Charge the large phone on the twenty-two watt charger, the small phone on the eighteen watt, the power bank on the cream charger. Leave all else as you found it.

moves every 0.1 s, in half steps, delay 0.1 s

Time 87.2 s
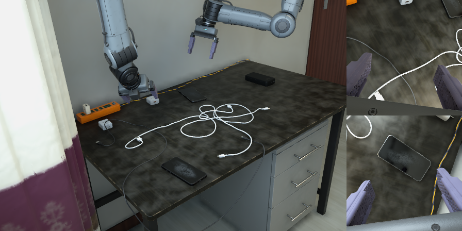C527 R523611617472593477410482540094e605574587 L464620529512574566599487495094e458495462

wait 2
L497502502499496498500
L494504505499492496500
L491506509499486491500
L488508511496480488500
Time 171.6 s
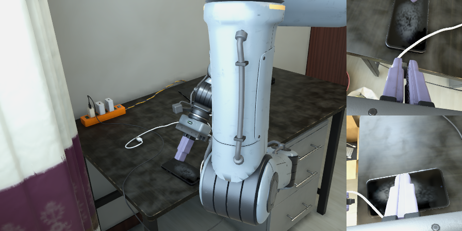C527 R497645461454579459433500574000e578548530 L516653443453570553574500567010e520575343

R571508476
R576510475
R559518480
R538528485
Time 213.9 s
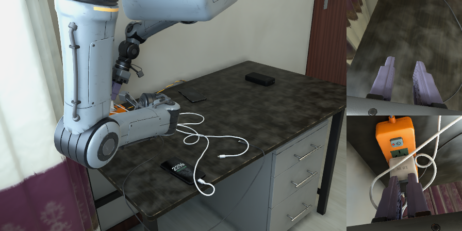C527 R424637570457584467558498419014e511548557 L454635486452572551573500568030e457574380

R499500498503502500500
R499498498
hold
hold
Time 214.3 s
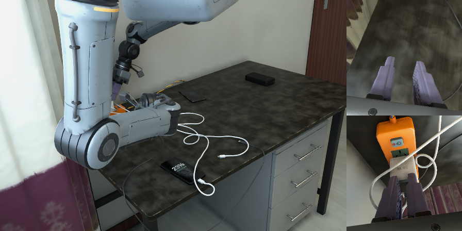C527 R424637570457585469558500418014e512548557 L454635485452572551573500568030e457574380

hold
R495498506
R489498513
R489498515
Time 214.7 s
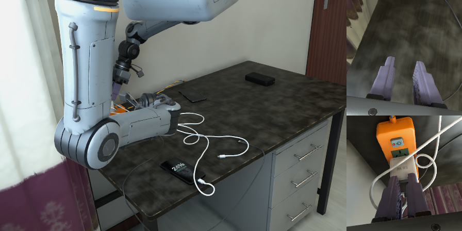C527 R424637570457585469558500419014e510547557 L454635485452572551573500568030e457574380

R489498515
R491500511
R493500507
R496498505
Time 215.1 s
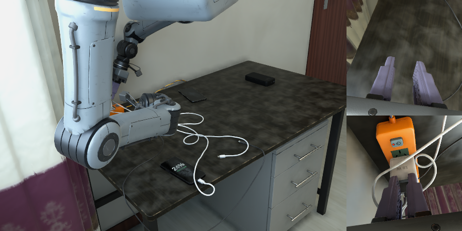C527 R422637573457585469558500418014e507546557 L454635485452572551573500568030e457574380

hold
hold
hold
R498500501500500500521
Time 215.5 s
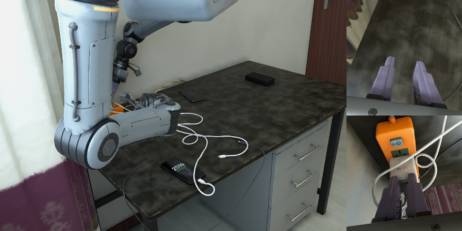C527 R421637573457585469558500418014e506546557 L454635485452572551573500568030e457574380

hold
hold
hold
hold
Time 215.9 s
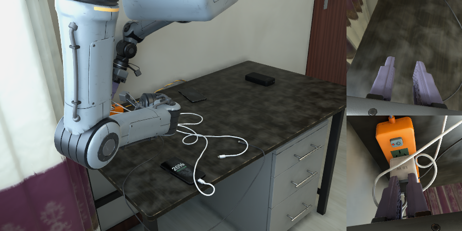C527 R421637573457585469558500418015e506546557 L454635485452572551573500568030e457574380

hold
hold
hold
hold
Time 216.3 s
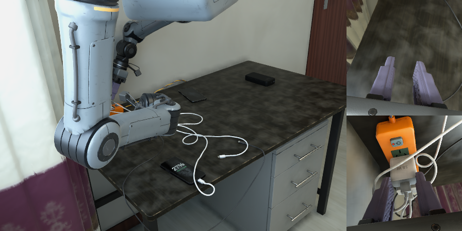C527 R421637573457585469558500418035e506546557 L454635485452572551573500568030e457574380

hold
R507480503
R514458505
R528440497
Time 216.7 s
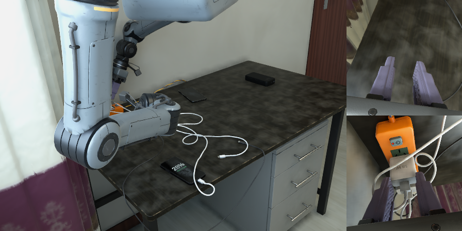C527 R421635574457585469558500418035e508546558 L454635485452572551573500568030e457574380

R536430482
R543440454
R545452433
R547458422
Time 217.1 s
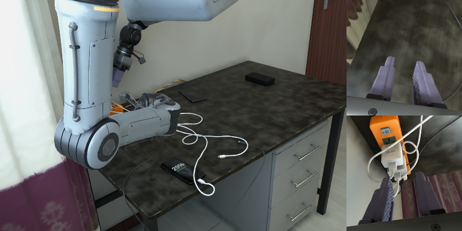C527 R430620567457585470558500418035e528543561 L454635485452572551573500568030e457574380

R545460426
R536468440
R526476457
R514486475
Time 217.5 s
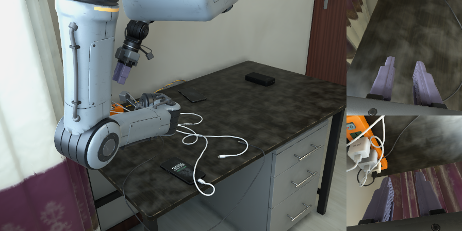C527 R439612553457585470558500418035e541540561 L454635485453572551573500568030e457574380

R506494488
R502498496
hold
hold
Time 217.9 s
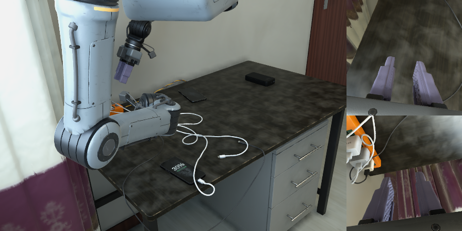C527 R441611551457585470558500418035e542539561 L454635485452572551573500568030e457574380

B499499500
B496496501
B492490503
R503500500 B488483505
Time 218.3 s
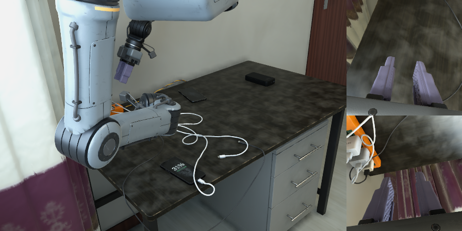C527 R441611551457585469558500418035e543539561 L454635485452572551573500569030e458574380

B484478506
B480473507
B477468509
B473464510
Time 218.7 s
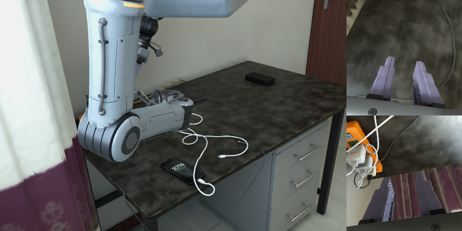C527 R450611556458585468560500420035e553539571 L465635491451572550571500570030e473574388

B470460511
B468456512
B466453513
B463450514
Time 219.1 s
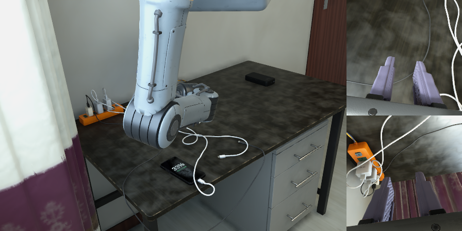C527 R466611566459585467562500422035e569539585 L483635502450572548569500573030e495574399

B461447515
B460445516
B459444516
B459443516
